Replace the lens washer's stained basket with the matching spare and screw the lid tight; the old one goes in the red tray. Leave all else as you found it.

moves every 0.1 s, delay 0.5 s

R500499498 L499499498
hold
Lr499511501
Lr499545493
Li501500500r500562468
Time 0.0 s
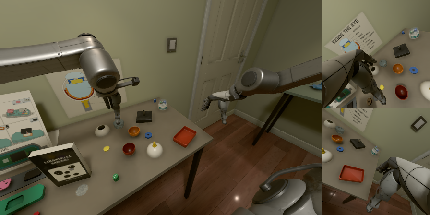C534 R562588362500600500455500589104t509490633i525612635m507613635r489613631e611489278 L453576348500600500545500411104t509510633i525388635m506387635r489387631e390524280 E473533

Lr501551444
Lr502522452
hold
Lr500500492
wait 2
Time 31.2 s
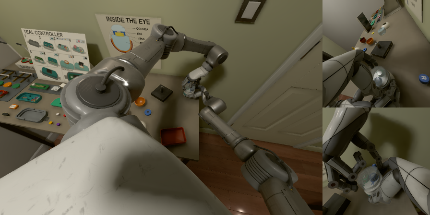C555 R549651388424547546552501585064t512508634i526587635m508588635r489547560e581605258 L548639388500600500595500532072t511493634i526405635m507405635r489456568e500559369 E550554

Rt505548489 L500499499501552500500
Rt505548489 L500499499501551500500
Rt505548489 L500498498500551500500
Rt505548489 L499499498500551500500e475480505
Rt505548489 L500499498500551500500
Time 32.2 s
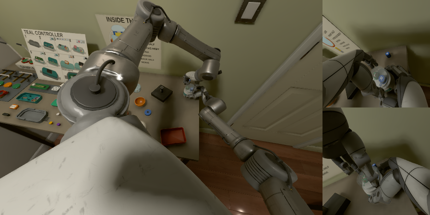C555 R549652388424547545552501585064t512508634i526587635m508588635r489547560e581605258 L548640388500600500536500407072t511493634i525405635m507405635r489456571e487544372 E550554

Rt505548489 L499498500499545499500t501495500i500505500m500505500
Rt505548489 L500498499499536499500t501495500i500505500m500505500
Rt505548489 L501498501500520498500t501495500i500505500m500505500
Rt505549489 L501498502500506498500t501495500i500499500m500500499
Rt505549489 Lt500500501i501500500m500501500
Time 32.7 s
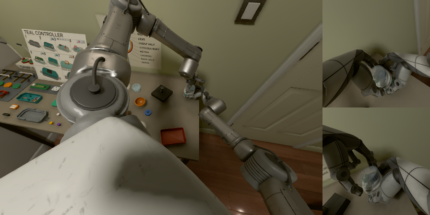C555 R550651388425547546552501585064t512508634i526587635m508588635r489547560e581604258 L548640387499600500442499418072t511493634i525405635m507405635r489456571e467536373 E550554

Rt505548489 Lt500493500i500504500m500503500r500500499
Rt505548489 Lt501485499i499508500m500507499r500500497
Rt505548489 L500500498500497500500t501480497i499509499m500509498
Rt505548489 L500500497499485501500t501481497r500500497
Rt505548489 L500499498499469501500t501480497i499510499m500509499r500500497
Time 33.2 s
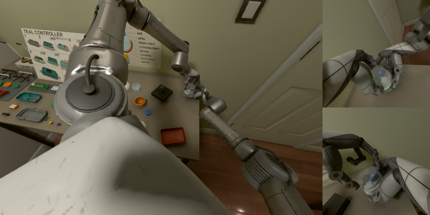C555 R550651388424547546552501585064t512508634i526587635m508588635r489547560e581605258 L548639388500600501413500451063t512488634i526409635m507409635r489456571e463530372 E550554

Rt505548489 L501498499501458500500t501481498r500500497
Rt505548489 L501498499501452500500t501481498r500499497e529512503
Rt505548489 L501498499501450500500t501480497r500499497
Rt505548489 L501497499501449501500t501480497r500499497
Rt505548489 L501497499500449501500t501480497i499509499r500499497
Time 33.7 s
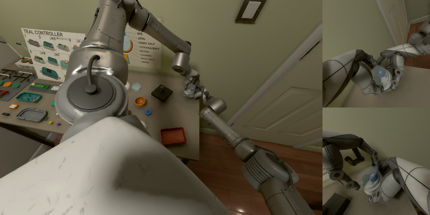C555 R550651388424547545552501585064t512508634i526587635m508588635r489547560e582604258 L548639387499600499422499438059t513486634i526411635m507412635r489456567e462531372 E550554

Rt505548489 L501497499500451501500t501480497
Rt505548489 L500497498501456501500t501479497r500499498
Rt505548489 L500496498501464501500t501479497r500499499
Rt505548489m498475494 L500497498500479501500t501479497
Rt505548489 Lt501480497
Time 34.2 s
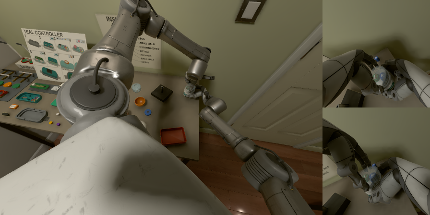C555 R549651388424547545552501586064t512508634i526587635m508588635r489547560e581604258 L548639388501600499500499400059t512487634i526412635m507413635r489455562e475538373 E550554

Rt505548489 L500499498500499500500t501480497
Rt505548489 Lt501480497
Rt505548489 Lt501480497
Rt505548489 L500498499t501480497
Rt505548489 L500496499t501480497
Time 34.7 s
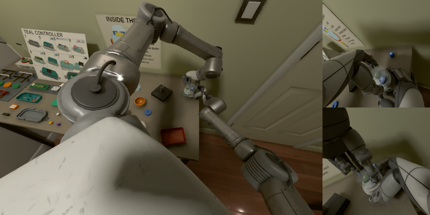C555 R549651388424547546552501586064t512508634i526587635m507588635r489547560e581604258 L548639388500600500558500418058t512487634i526412635m507412635r489454560e488545372 E550554

Rt505548489 Lt501480497
Rt505548489 Lt501480497
Rt505548488 Lt501480497
Rt505548488 Lt501480497
Rt504545490i498477495m500477494 L499498498t500481498
Rt503537494i498481497m500481496 L498491497t500482498i499508499m500508498
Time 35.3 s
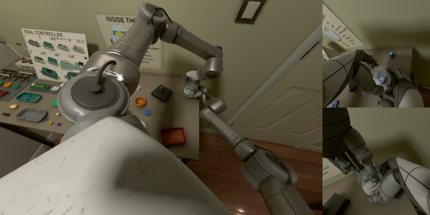C555 R549651388425547546552500586064t512508634i526587635m506588635r489547560e581605258 L548638388500600500558500419058t512487634i526412635m507412635r489453560e489545372 E550554

Rt502530496i499484498m499484497 L496485495t500483498m500507498
Rt502526497i499486498m499486497 L486487484500499500500t500483498
Rt501523498i499488498m499487498 L476492472t500484498i499508500
Rt501521499i498489499m500488499 L470496464500498500500t500484498
Rt501520499m500489499 L467498461t500484498
Rt501519499i499490499m500490498 L465499460500498501500t500484498e488498501
Rt501518499i499490499m499490498 L466500460t500484498i499507499m500507499e490499501
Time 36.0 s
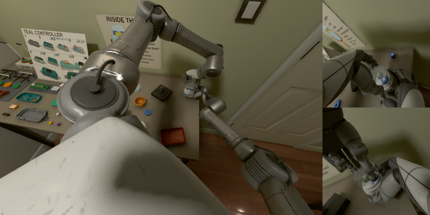C555 R549651388424547546552500586065t512507634i526587635m507588635r489547560e581605258 L547635387500600500558500419059t512487634i526412635m507412635r489453560e487543372 E550554

Rt501517499 L467504461499498501500t500485498e492503501
Rt501517500 L470511465499498501500t500485498
Rt501517500m500491499 L480522476500498501500t500485499
Rt501517500i499491499 L491532488500498501500t500485499
Rt501516500 L498532495t500485499
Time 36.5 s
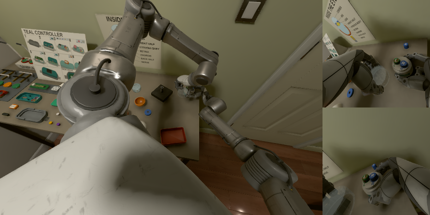C555 R550651388425547546552500585066t511507634i526587635m507588636r489547560e581605258 L532633369501600501561500420059t512487634i526412635m507412635r489453560e478540373 E550554

Rt501516499 L499525498499499500500t500484498
Rt501516499 L499518499t500484498
Rt501516499 L499513498t500488499i500505500m500505499
Rt501516500 L500507498t500496500i500502500m500502500
Rt501516500 L501502499t500501500i499500500m500499500
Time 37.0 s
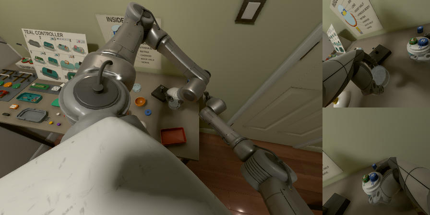C555 R550651388425547546552500585066t511507634i526588635m507589636r489547560e581605258 L519643355500600501563501422059t512487634i526412635m507412635r489453560e478547374 E550554

Rt501516500 L500500499i500499500
Rt501516500 Lt500501500i500499500m500499500
Rt501516500 Li500499500m500499500
Rt501516499 Lt500503500i500497500m500497500
Lt499505500i500495500m500495500r500501503
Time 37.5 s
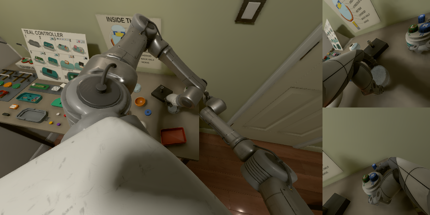C555 R550651388425547546552500585066t511506634i526587635m507589636r489547560e581605258 L519653354500600500564500423060t512487634i526411635m507412635r489453560e480554373 E550554

Lr500501506
Lt500502500r500501506
L500498498r500501506
L500491498r500502505
L500482499500501500500
L500472499500505500500r500501502
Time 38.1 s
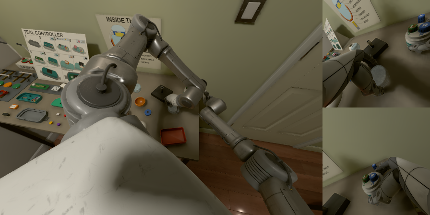C555 R550651388425547546552500585066t511506634i526587635m507589636r489547560e581605258 L519653354500600500564500423068t512492634i526407635m507407635r489454561e480554373 E550554

L500465499501510500500
L503464503501515500500
L508469509500517501500t500498500i500503500m500502500
L516480519500518501500t501495500i500506500m500505500
L522491528500518500500t501492500i500509500m500508500
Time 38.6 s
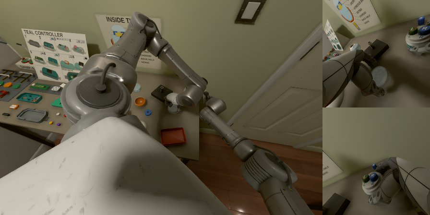C555 R549651388425547546552500585066t511506634i526587635m507589636r489547560e581605258 L519649354500600500563500423072t511493634i526405635m507405635r489457570e479551374 E550554

L526496534500518500500t502490500i500510500m500510500
L528498535500518499500t502489500i500510500m500511500e496491499
L528499536500518499500t502490500i500511500m500511500
L527499536501518499500t501491500i500505500m500505500
L526499534501517499500t500498500i500504500m500504500
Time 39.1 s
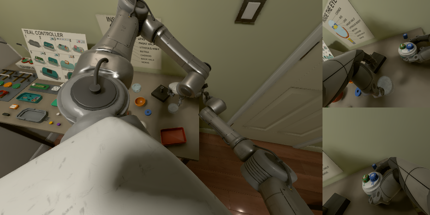C555 R550651388425547546552500585066t511506634i526588635m507589636r489547560e581605258 L523633359500600500540500408067t512491634i526408635m507408635r489457571e473538374 E550554

L523500530501516499500t500498500
L516503521501512499500
L509506511500508499500t500493499i499504500m500503499r500499498
L504504504500505499500t500499500i499500500m500501500r500499500
Lt500496500i500502500m500502500
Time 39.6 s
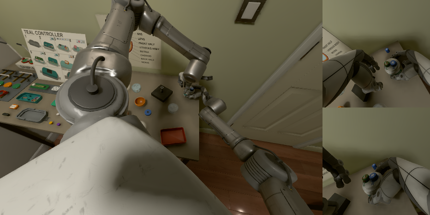C555 R550651388425547546552500585066t511506634i526587635m507589636r489547560e581605258 L537633379499600499507499400036t514476634i526424635m507423635r489457571e470534373 E550554

Lt500502500i500498500m500499500r500501501
Lt500502500m500499500
hold
hold
hold
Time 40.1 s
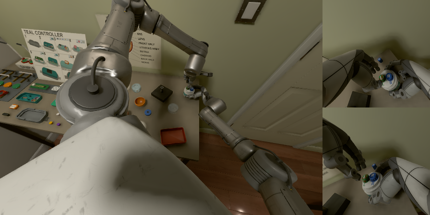C555 R549651388425547546552500585066t511506634i526587635m507589636r489547560e581605258 L545634389499600500486499401028t515471634i525427635m507427635r489456570e470535373 E550554

L500505498
L500510498t500495500i500502500m500502500r500499499
L500510498t500499500i500501500m500501500r500499500
L499509498t500498500
L499507498t500495499i500503500m500503500r500500499
L500505499t500498500m500502500r500501501
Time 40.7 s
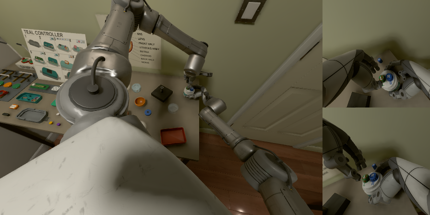C555 R550651388425547546552500585066t511506634i526587635m507589636r489547560e581605258 L545634389500600500486500401032t515473634i525425635m507426635r489457571e470535373 E550554

L500503499t500497500i500504500m500504500
Lt500498501i500504500m500504500r500500501
Li500505500m500504500
Lt500497500i500505500m500504500
Lt501495500i500505500m500504500
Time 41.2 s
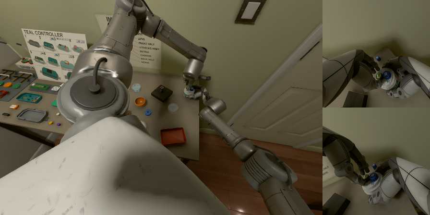C555 R550651388425547546552500585066t511506634i526587635m507589636r489547560e581605258 L545640389500600500486500401026t515470634i525427635m507428635r489456571e471538373 E550554

Lt500499500i501500500m500505500
Lt500496498i500502499m500501499
Lt501491497i499504498m500502498r500500498
L500498498t501491498r500500497
L500493498t501493498r500500497
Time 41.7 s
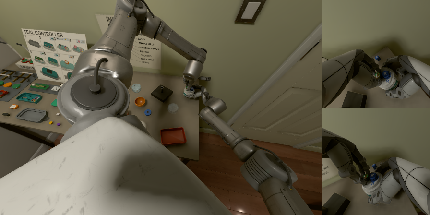C555 R550651388425547546552500585066t511506634i526587635m507589636r489547560e581605258 L545641389500600500486500401017t516467635i525433636m507433635r489457572e472539374 E550554

L500488498t500493498r500500497
L500487498t500493498r500500497
L500488499t500493498r500500497
Rt503517500i498491499m499491498 L500492499t500493498r500499497
hold
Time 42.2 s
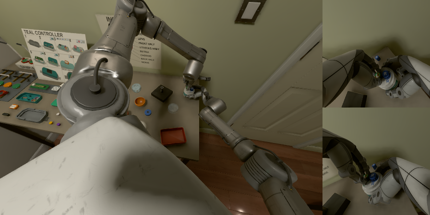C555 R550651388425547546552500585066t511506634i526587635m507589636r489547560e581605258 L545641389500600500486500401015t516466634i526434635m507434635r489456570e471539373 E550554

Lt500493498r500499498
hold
L499498498t500493498r500499498
L498492496500498500500
L497487491500496500500e503493499
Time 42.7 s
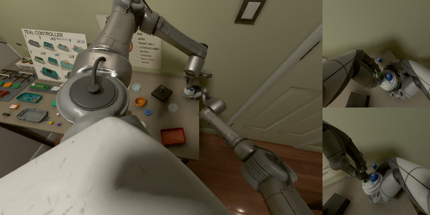C555 R550651388425547546552500585066t511506634i526587635m507588636r489547560e581605258 L545636389500600500486500401015t516466634i526434635m507434635r489456565e470536373 E550554

L494490479500493500500t500492498r500499499
L490495466500489500500t500492498
L486498457500485501500t500492498m499503499
L484499453500484501500t500492498i499505499
L483500451500484501500
L483500450500483501500
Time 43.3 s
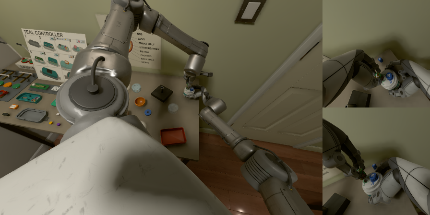C555 R550651388424547546552500586066t511506634i526587635m507588635r489547560e581605258 L544633387500600500489500401015t516466634i526434635m507434635r489454562e470534373 E550554

L484500450500483501500
L484500451500483501500e528514498
L483500450499483501500e530515496
L483500449499483501500t500492498r500500499e537507493
L484500450499483501500t500492498e545499488
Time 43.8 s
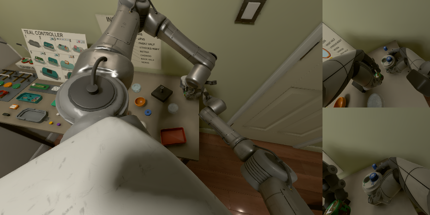C555 R549651388424547546552500586066t511506634i526587635m507588635r489547560e581605258 L537632366500600500515500401015t516465634i526434635m506435635r489453561e476536373 E550554

L484500451500483501500t500492498e545498487
L484500451500483501500t500492498e541507486
L483500451499483501500t500492498e538510484
L484504454499483501500t500492498e535512484
L486510459499483501500t500492498e527519487
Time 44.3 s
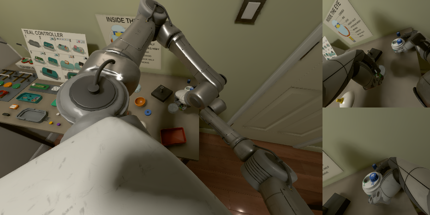C555 R549651388424547546552500586066t511506634i526587635m507588635r489547560e581605258 L529632342501600500543500410015t516465634i525434636m506435635r489453561e492542371 E550554

L491521473499484501500t500492498
L496530487499486500500t500492498
L498529495499490500500t499493498
L499522498499493500500t499493498
L500516498t499492498
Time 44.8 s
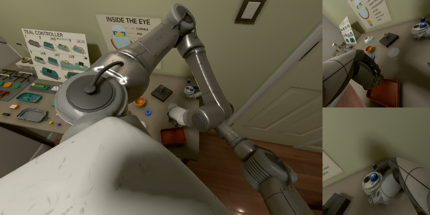C555 R549651388424547546552500586066t511506634i526587635m507589635r489547560e581604258 L520632316501600501569500427015t516465634i525434636m506435635r489454560e515545363 E550554

L500512498t499494499i499504499
L500507498t500498500i500501500m500501500
L500503498t500500499i500499500m500499500
Lt500500499
Lt500501500i500499500m500499500
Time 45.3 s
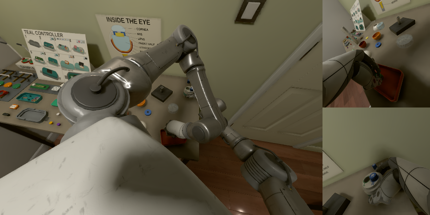C555 R549651388425547546552500586066t511506634i526587635m507588635r489547560e580604258 L517646307500600500585500447015t516465634i525434636m506435635r489454560e518559361 E550554

L500499499t500501500i500499500m500499500
Lt499503500i500497500m500497500
Lt499505500i500493500m500494500r500501503
Lm500494500r500501506
Lr500501506
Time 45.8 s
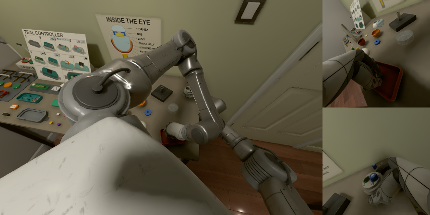C555 R549651388425547546552500586066t511506634i526587635m507588635r489547560e580604258 L517650307500600500585500448017t516467634i526433636m506434635r489454560e517562361 E550554

Lr500501506
L500494499r500501505
L500487499r500501504
L500477498501498500500r500501502
L499468498501495500500t500501500m501499500
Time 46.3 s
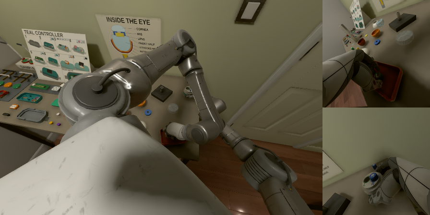C555 R549651388425547546552500586066t511506634i526587635m507588635r489547560e580604258 L517650307500600500585500448029t515472634i526426636m506427635r489455565e517562361 E550554

L493466504500492500500t500502500i500498499m501497500
L483470513500490500500
L472479522500489500500i500499500e453473521
L464489527500488501500t500501500
L461495529500488501500
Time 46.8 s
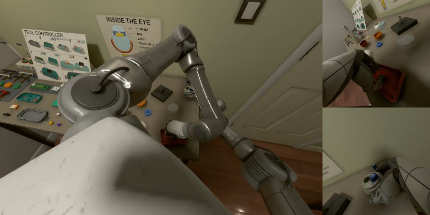C555 R549651388425547546552500586066t511506634i526587635m507588635r489547560e580605258 L517642307500600500586500450030t515472634i526425636m506426635r489456571e517558361 E550554

Rt502516500m500491499 L460496531500489500500
L460496530500489500500
Rt502517500 L460496530501489501500
Rt501517500 L459496528501489501500
Rt501517499 L457496524501489501500e432481488
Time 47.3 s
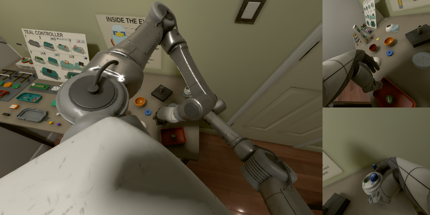C555 R549651388425547546552500586066t511506634i526587635m507588635r489547560e581604258 L503630318500600500595500468035t514474634i526424635m507423635r489457571e497545370 E550554

Rt501517499 L454497517501488501500e436482483
Rt501517499 L451499510501487500500e438485477
Rt501517500 L450500501501488500500
Rt501517500 L450501493501488501500
Rt501516500 L451501487500488501500
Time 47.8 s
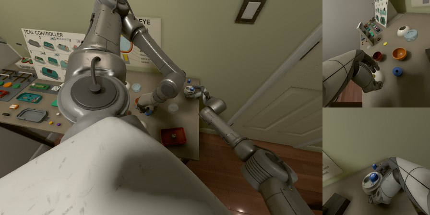C555 R550651388425547546552500586066t511506634i526587635m507588635r489547560e581605258 L481629334500600499599500489035t514475634i526424635m507423635r489457571e456535372 E550554

Rt501516499 L453502483500489500500
Rt501517499 L453502481500489501500
Rt501517499 L452502481500489501500
Rt501516499 L453503481500489501500e466486460
Rt501516499 L454504481500489501500
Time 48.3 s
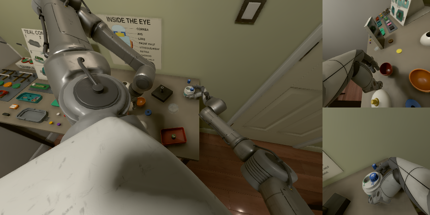C555 R550651388425547546552500586066t511506634i526587635m507589635r489547560e581605258 L454630336500600500599500512035t514475634i526424635m507423635r489457571e423527359 E550554

Rt501516500 L462511484500489500500
Rt501516500 L472521488500489500500
Rt501516500 L484524494500491501500e514505521
Rt501516500 L493520498500494501500e518507526
Rt501516499 L499513498e513507519
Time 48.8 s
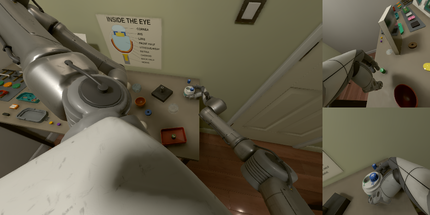C555 R550651388425547546552500586066t511507634i526588635m507589635r489547560e582604258 L429632327500600500594500533035t514475634i526424635m507423635r489457571e401519338 E550554

Rt501517499 L500506498500499500500
Rt501518499
Rt501517500 L500500498
Rt501517500
Rt501517500
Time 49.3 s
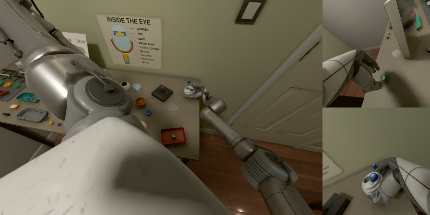C555 R550651388425547546552500586066t511506634i526587635m507588635r489547560e581604258 L418642323500600500588500547035t514475634i526424635m507423635r489457571e402519338 E550554

Rt501517499 L500499499
Rt501517499
Rt501517499
Rt501517500
Rt501517500 L500500499t500498500i500502500m500501500
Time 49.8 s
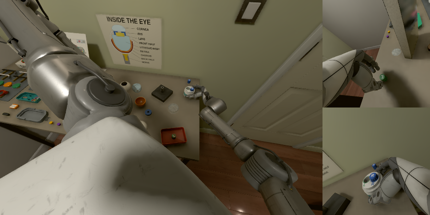C555 R550651388425547546552500585066t511506634i526587635m507588635r489547560e582604258 L418643323500600500588500548035t514475634i526424635m507423635r489457571e403520340 E550554

Rt501517500 L498506499t500497500
Rt501517499 L496511499t500493499i500503500m499503500r500500498
Rt501517499 L497512499t500501500i500501500m500499500r500500501
Rt501517499 L499511499t500497500i500502500m500501500r501500500
Rt501517500 L499509498t500501501r500500501
Rt501517500 L499507498t500497500i500505500m500504500
Rt501517500 L500504498t501496500i500505500m500504500
Rt501517499 Li500505500m500504500
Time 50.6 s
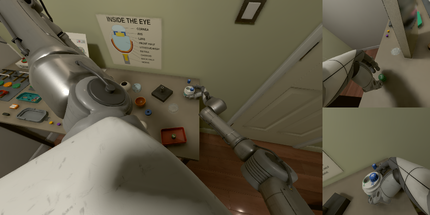C555 R550651388425547546552500585066t511506634i526587635m507588636r489547560e581604258 L417646323500600500588500548030t515471634i526426635m507425635r489457570e405521343 E550554

Rt501517499 Lt501497500i500505500m500504500
Rt501517499 L500499499t500499500i500503500m500504500
Rt501517500 Lt500501500i500500499m500504500
Rt501517500 Lm500504500
Rt501517500 Lm500504501
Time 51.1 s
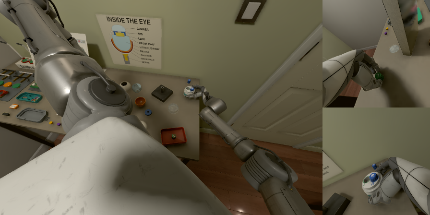C555 R550651388425547546552500585066t511506634i526587635m507588636r489547560e582604258 L416651323500600500588500548023t515469634i526431635m507428635r489457571e408525348 E550554

Rt501517499 Li500499500m500504500
Rt501517499 L500497499m500505500
Rt501517499 L500490499t500495499i499500500m500501499
Rt501517500 L500481498500501500500t501493499i499502500m500501499r500500497
Rt501517500 L499470498500507500500t500495499
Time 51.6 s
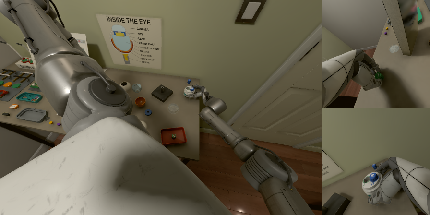C555 R550651388425547546552500585066t511506634i526587635m507588636r489547560e582604258 L417651323500600500588500548018t515468634i526433635m507434635r489457571e408525348 E550554

Rt501517500 L501463499500512500500t500501501i501500501m500501501r500500501e483474469
Rt501517499 L506463504501516500500t500499501i501502501m500504501
Rt501517499 L513469510501518500500t500498501i500505500m500504500
Rt500517499m500491498 L523481519500519500500t501495500i500507499m500506499
Rt500517500 L531492526500519500500t501495500i500507500m500504500
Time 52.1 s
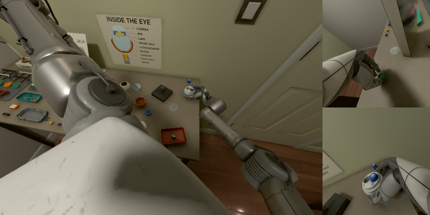C555 R550651388425547546552500586066t511506634i526587635m507588635r489547560e582604258 L417647323500600500588500547013t516465634i525433635m507438635r489457570e405522343 E550554

Rt500517500 L536498531500519500500t501495500i500505500m500502500
Rt500517500 L537499532500519500500t501495500i500505500
Rt500518500 L537499532501519500500i500502500
Rt501518500 L537499532501519500500t500496499i499503499m500502499r500500499
Rt501518500 L537499531501519500500t501492497i498506498m499505498r500500497
